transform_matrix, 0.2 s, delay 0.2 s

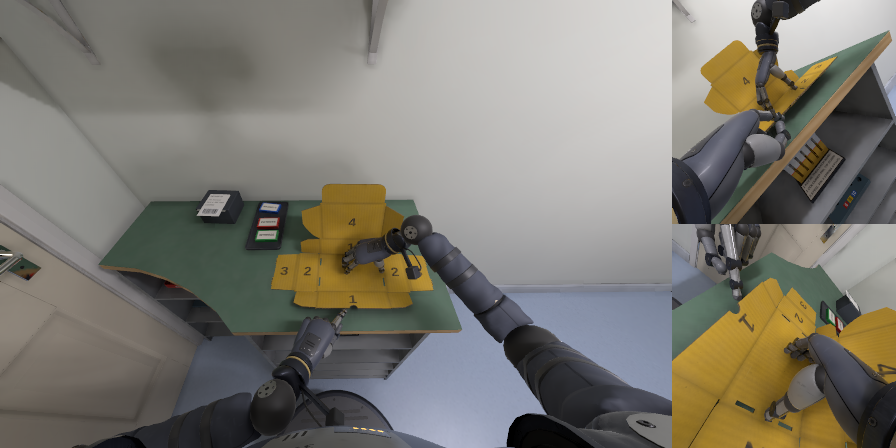R 486 -104 865, 9 1 -100, 6 100 1, 91, tips 11 -6 124, 19 100 125, 2 99 124, -13 101 122, -27 100 105. L 311 5 851, 36 -19 -91, -81 42 -41, 0, tips 33 -78 95, 28 -112 121, 6 -40 64, -10 -38 59, -22 -37 54. Base. Head -2 47. Camera 125 -2 1463, 68 -3 -73, -4 -100 0
right matrix: -0.994 0.063 0.091 0.486 0.064 0.998 0.007 -0.104 -0.091 0.013 -0.996 0.865; gripper: 0.091; thumb: 0.011 -0.006 0.124; index: 0.019 0.100 0.125; middle: 0.002 0.099 0.124; ring: -0.013 0.101 0.122; little: -0.027 0.100 0.105
left matrix: -0.464 -0.807 0.364 0.311 -0.886 0.423 -0.190 0.005 0.000 -0.411 -0.912 0.851; gripper: 0.000; thumb: 0.033 -0.078 0.095; index: 0.028 -0.112 0.121; middle: 0.006 -0.040 0.064; ring: -0.010 -0.038 0.059; little: -0.022 -0.037 0.054
base: 0.000 0.000 0.000
head: -0.040 0.822

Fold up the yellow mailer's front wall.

right matrix: -0.996 0.053 0.070 0.482 0.053 0.999 -0.003 -0.106 -0.070 0.001 -0.998 0.850; gripper: 0.089; thumb: 0.015 -0.004 0.125; index: 0.021 0.099 0.126; middle: 0.004 0.099 0.126; ring: -0.013 0.101 0.121; little: -0.027 0.101 0.104
left matrix: -0.457 -0.785 0.419 0.323 -0.889 0.405 -0.212 0.004 -0.003 -0.469 -0.883 0.855; index: 0.029 -0.127 0.112; ring: -0.010 -0.038 0.058; little: -0.021 -0.037 0.054
